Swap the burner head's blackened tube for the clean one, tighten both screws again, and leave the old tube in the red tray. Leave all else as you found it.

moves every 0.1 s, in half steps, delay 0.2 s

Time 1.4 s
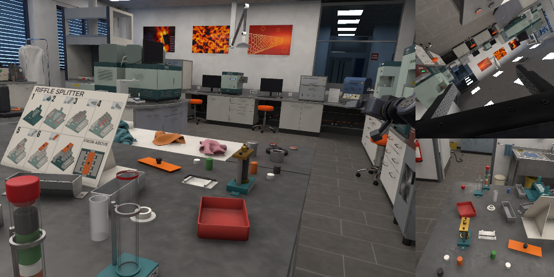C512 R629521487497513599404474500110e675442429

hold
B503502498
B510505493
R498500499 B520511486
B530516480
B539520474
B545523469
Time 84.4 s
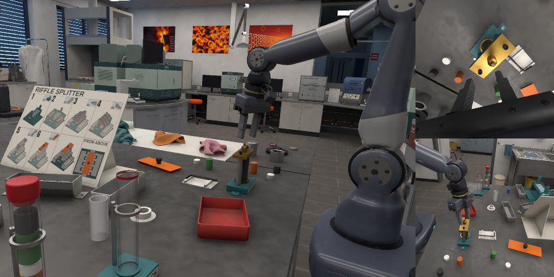C512 R530543466486597519418500443040e608455414

R493512488523510515500
R496518493512506508500
hold
R499504502
hold
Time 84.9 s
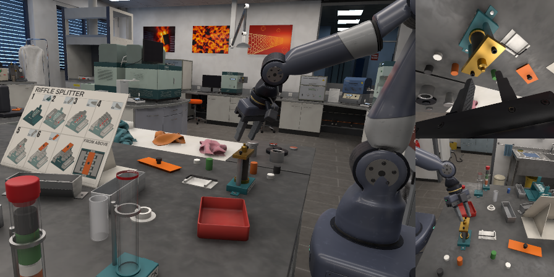C512 R528545463477588542412500452040e613455413

R500500500
R500502500499500502488
R500510500
R502518501
R500522500
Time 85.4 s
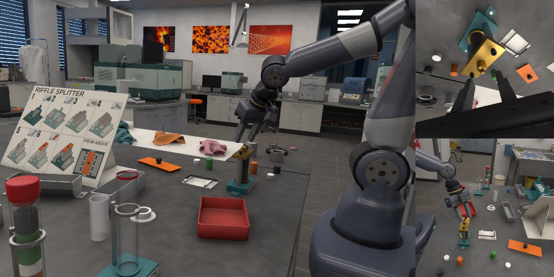C512 R528545463476588542412500452036e613455413

R499522502
R499520502
R502518501
hold
R500504500
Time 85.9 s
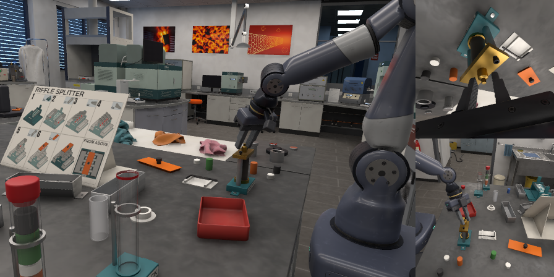C512 R528551463476587542412500452028e610455414

hold
R500500500500500500472
hold
hold
hold
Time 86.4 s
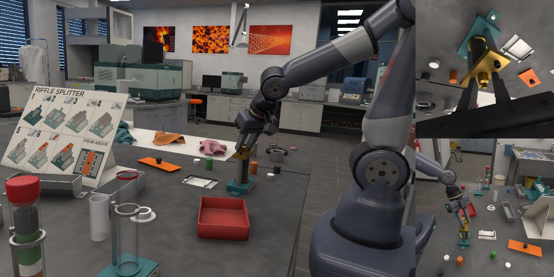C512 R528552463476587542412500452022e609455414

hold
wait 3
R501482502
R504468501
R516466494
R535478485
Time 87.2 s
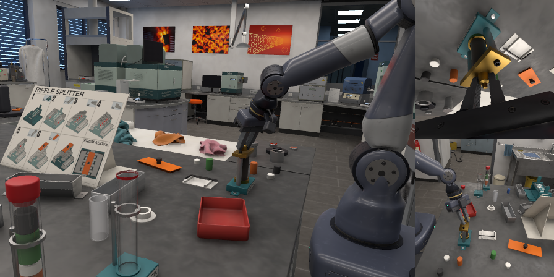C512 R528550463476588542412500452017e610455414

R557498476502500501500
R573520471
R573548469
R561568474
R538578484
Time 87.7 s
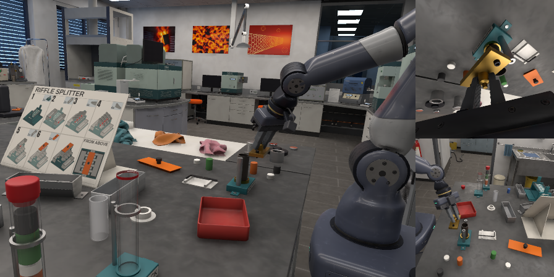C512 R542550458476587543412499452017e624457409

R519578491
R507562496
R502540499
R500518500
hold
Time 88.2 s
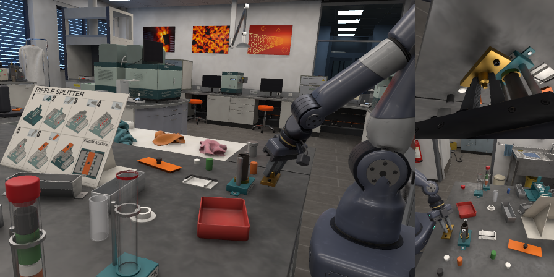C512 R549570455476587543412500452017e616456412

R502498499
hold
R502500501
R501508502
R501516502498500499500
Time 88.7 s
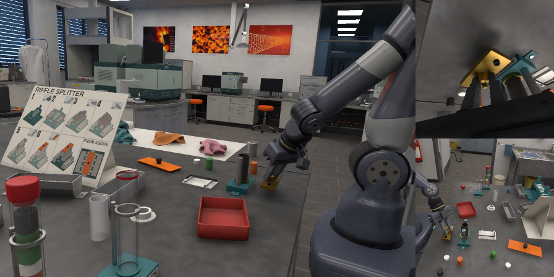C512 R549571454476587543412500452017e615455413

R499518502
R500516500
R502512501
R502514501500498500513
hold
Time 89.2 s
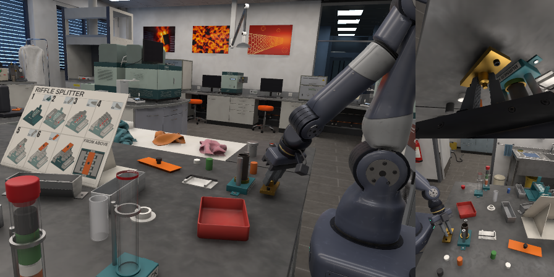C512 R549576455476588542412500452017e609455415

hold
hold
hold
hold
R499482502
R499462502500502500540
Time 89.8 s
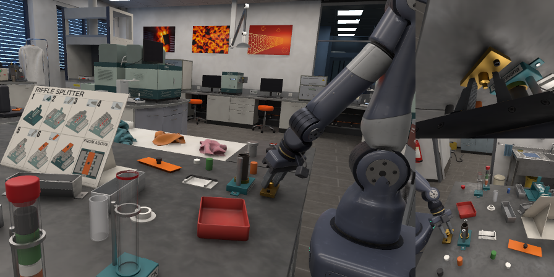C512 R549577455476588542413500451030e607455415

R502440499502506501540
R500426494502512501540
R494430490500520500535
R486442492500526500500
R461450506500530500500
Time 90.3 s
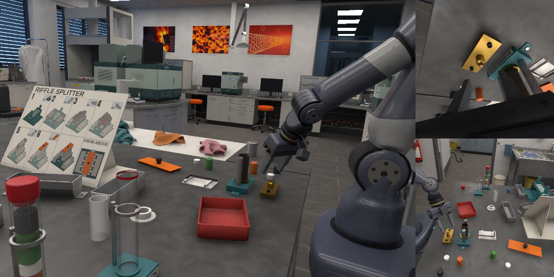C512 R549563454478587544410500457054e622457411

R438454520502530501500
R430462528502526501500
R432472528500520500500
R450484523500514500500
R469496514502508501500
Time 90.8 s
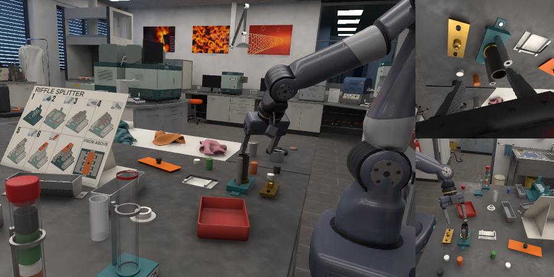C512 R536551457490587549402500481076e614455414

R488500507
hold
hold
R499514510500500500476
R496528520
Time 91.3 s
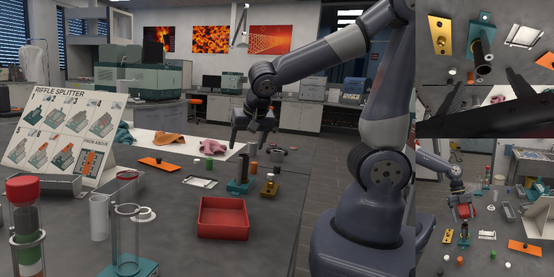C512 R530550459493587550401500486076e605455416

R496536520
R498536514
R500536506
R501532502
R500518500
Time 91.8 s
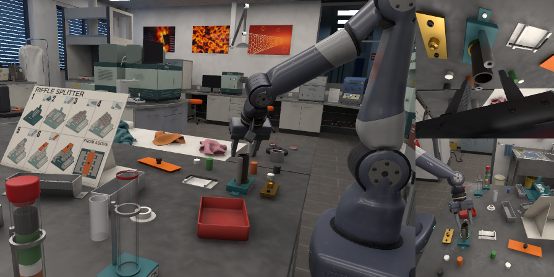C512 R529558463493587550401500486052e599455418

hold
hold
R502500501500500500479
hold
hold
